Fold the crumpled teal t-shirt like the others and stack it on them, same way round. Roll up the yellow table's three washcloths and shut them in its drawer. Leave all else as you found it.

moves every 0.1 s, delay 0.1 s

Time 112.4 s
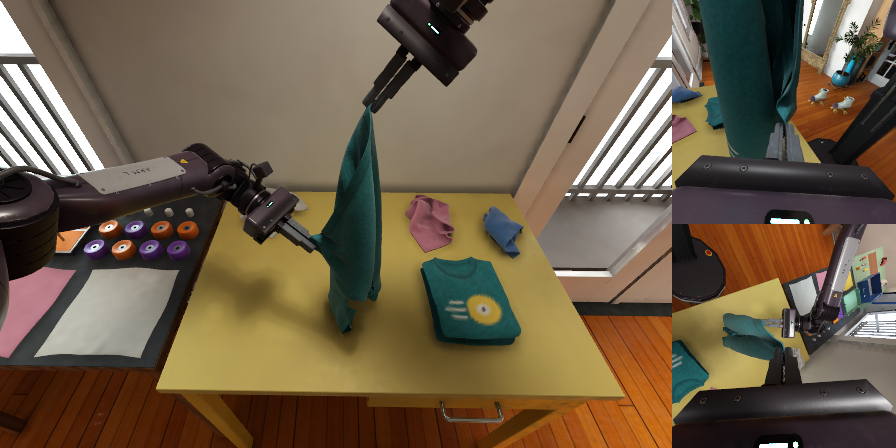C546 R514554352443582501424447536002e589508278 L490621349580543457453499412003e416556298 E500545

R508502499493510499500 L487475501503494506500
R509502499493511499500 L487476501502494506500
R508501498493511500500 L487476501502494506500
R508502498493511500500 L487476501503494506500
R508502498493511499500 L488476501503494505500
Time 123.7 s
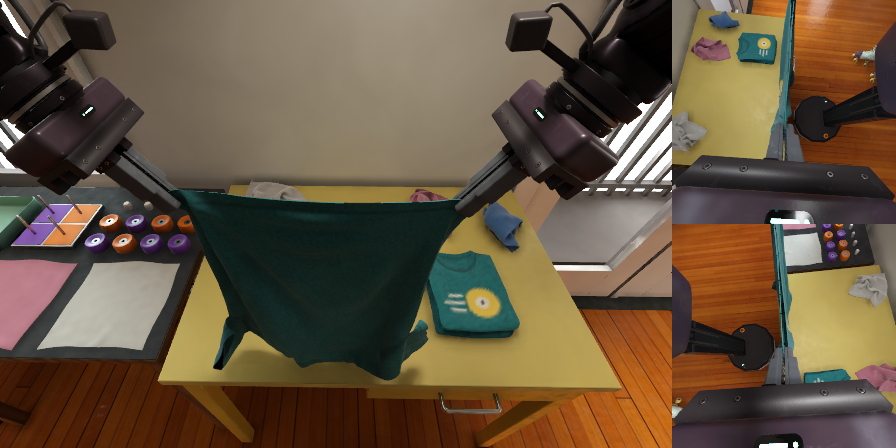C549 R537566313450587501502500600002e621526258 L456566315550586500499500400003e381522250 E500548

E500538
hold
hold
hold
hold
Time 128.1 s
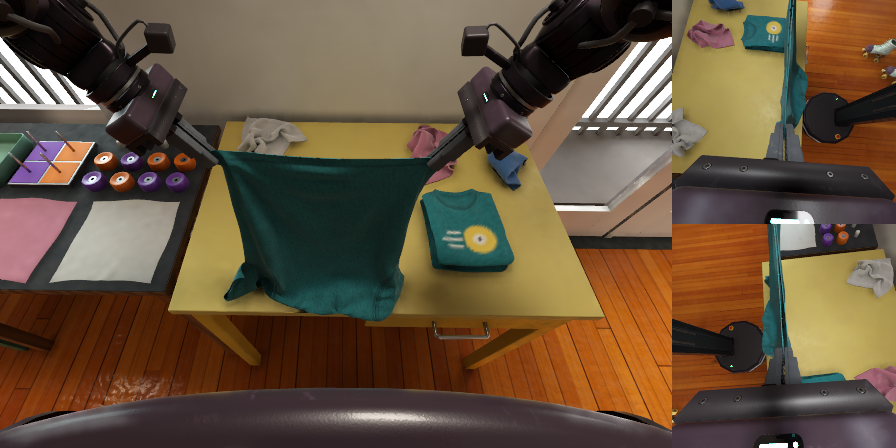C557 R538594334450587500502501600002e617528271 L455594335550586499499500400003e385526267 E500556

R501520519501500499500 L500520518
R501520519501500498500 L500520519501500502500
R501520519 L499520519501500502500
R501520519500500499500 L500519519
R501520519500500498500 L500520519500500502500e515511523
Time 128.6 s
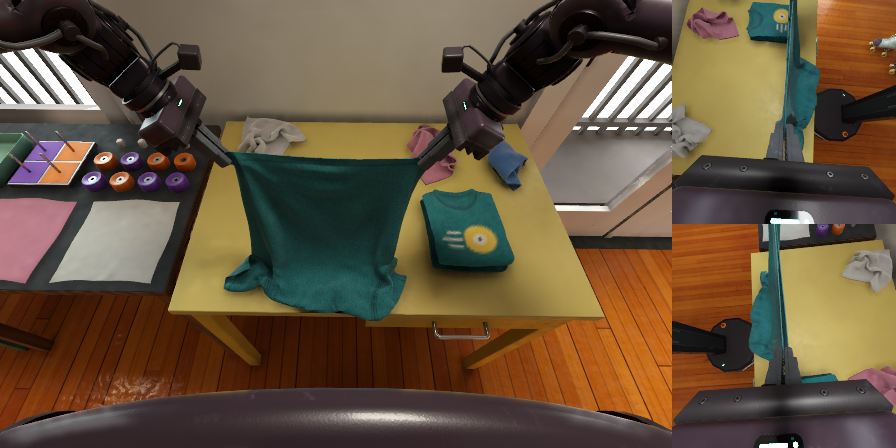C557 R538604344452588500501500600002e613530278 L455604345548588499498500400003e390527275 E500556

R500520519 L500520520e516510522
R501520519501501498500 L500520520501500502500
R502520519 L500519519
R501519519500500499500 L500520518500499502500
R501520519500500498500e478506519 L500520519
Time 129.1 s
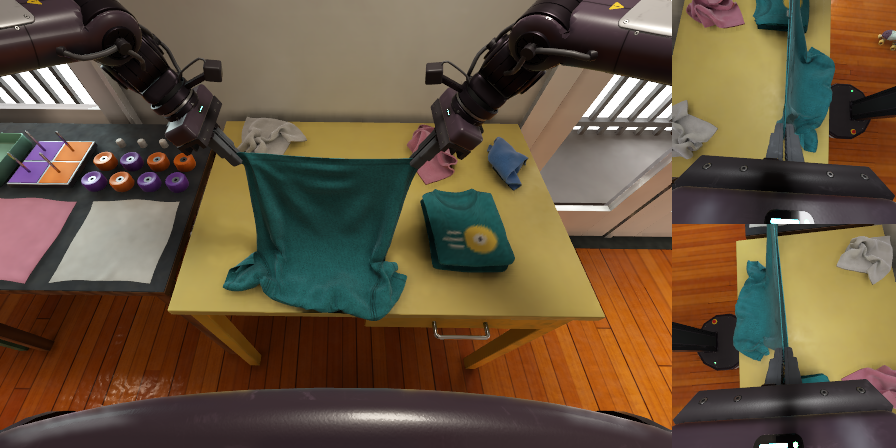C557 R539617357455589500501500600002e603534289 L455617358545589499498500400003e399532287 E500556

R501520520e478506518 L500520520501500502500
R501520520501500498500 L500520519501500502500
R501519518 L500519517
R500511509 L500511510500500501500
hold
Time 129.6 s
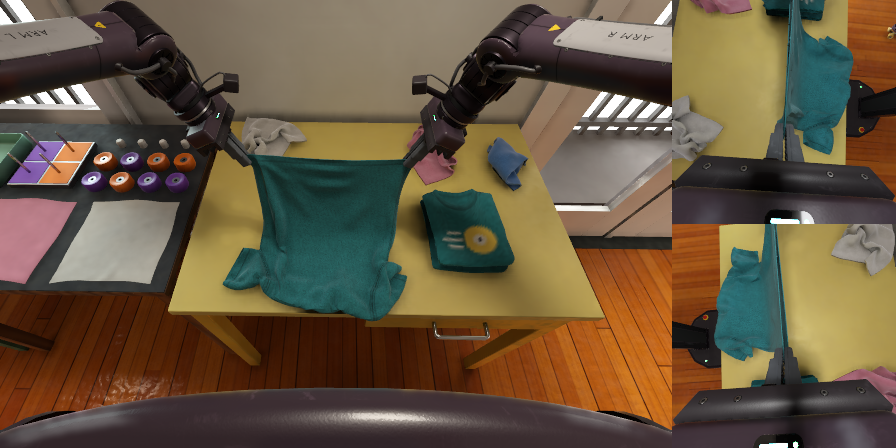C557 R539627366457590500501500600002e594538295 L455627368542591498498499400003e409538295 E500556

hold
hold
hold
R500500500
L500501500
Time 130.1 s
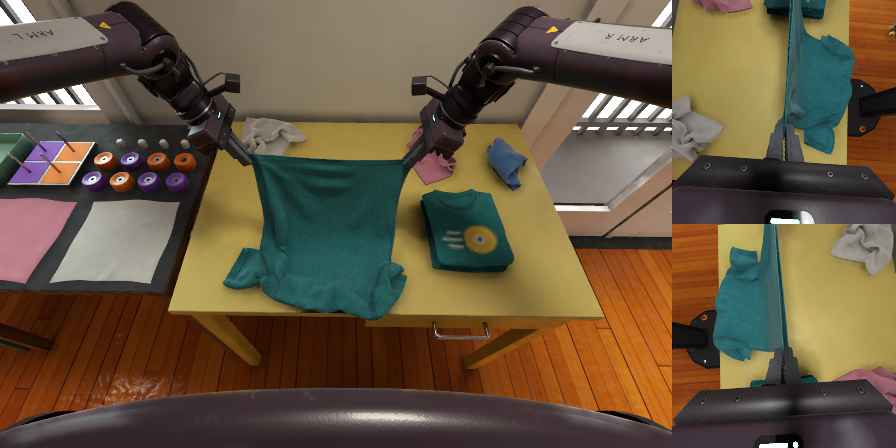C557 R539627367457590501501500600002e594538296 L455627368542591499498500400003e409538295 E500556

L500500500
hold
hold
hold
hold
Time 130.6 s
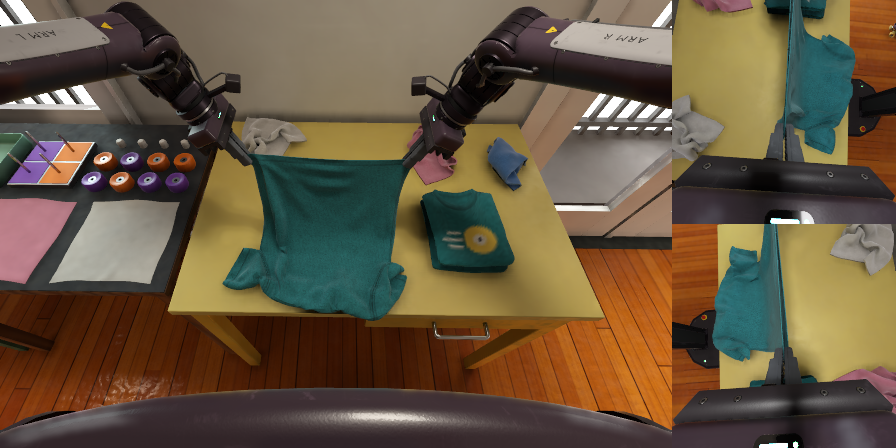C557 R539627367457590501501500600002e594538296 L455627368542591499498500400003e409538295 E500556

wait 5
L500499498
R501499497 L500499497 B501500500
R501499496 L500499496 B503500500
R500499495 L500499495 B504500500
R500499494 L501500495 B504500500
